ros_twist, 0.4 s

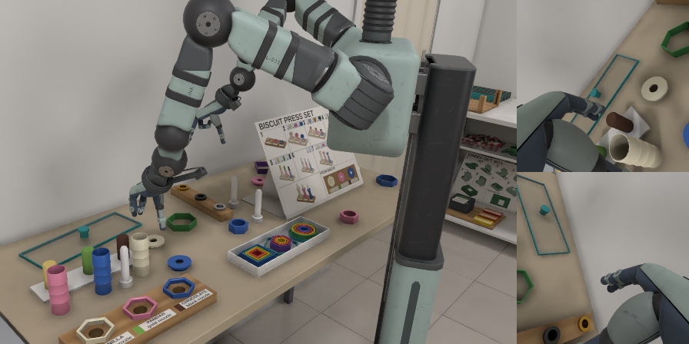R 481 -147 232, -1 0 -100, 100 9 -1, 81, tips 12 -10 103, 20 88 105, 5 88 105, -9 34 55. L 500 195 146, -1 -1 -100, -86 51 0, 81, tips 12 9 104, 20 -87 105, 5 -88 105, -8 -34 55. Base. Camera 65 1129 681, 18 -91 -38, -97 -22 5

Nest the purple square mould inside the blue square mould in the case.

right_twist: {linear: {x: -0.020, y: -0.227, z: -0.031}, angular: {x: 0.00, y: 0.00, z: -0.74}}
right_gripper: {position: 0.081}
right_thumb: {thumb_x: 0.000, thumb_y: 0.000, thumb_z: 0.000}
right_index: {index_x: 0.000, index_y: 0.000, index_z: 0.000}
right_middle: {middle_x: 0.000, middle_y: 0.000, middle_z: 0.000}
right_ring: {ring_x: 0.000, ring_y: 0.000, ring_z: 0.000}
left_twist: {linear: {x: 0.000, y: 0.000, z: 0.000}, angular: {x: 0.00, y: 0.00, z: 0.00}}
left_gripper: {position: 0.081}
left_thumb: {thumb_x: 0.000, thumb_y: 0.000, thumb_z: 0.000}
left_index: {index_x: 0.000, index_y: 0.000, index_z: 0.000}
left_middle: {middle_x: 0.000, middle_y: 0.000, middle_z: 0.000}
left_ring: {ring_x: 0.000, ring_y: 0.000, ring_z: 0.000}
cmd_vel: {linear: {x: 0.000, y: 0.000}, angular: {z: 0.000}}
